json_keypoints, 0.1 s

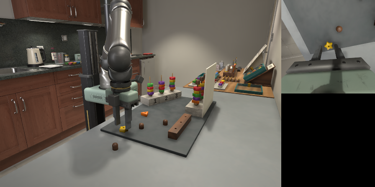R 427 -431 40, 0 0 -100, 98 -17 0, 42. Base. Camera 761 -892 314, -47 84 -28, 87 49 -2
{"arm": {"points": [427.4, -430.9, 160.0, 396.6, -425.3, 40.1, 457.4, -436.0, 39.9]}, "base": [0.0, 0.0, 0.000]}

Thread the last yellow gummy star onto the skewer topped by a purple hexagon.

{"arm": {"points": [428.7, -430.4, 148.0, 399.4, -425.0, 28.1, 457.2, -435.2, 27.9]}}
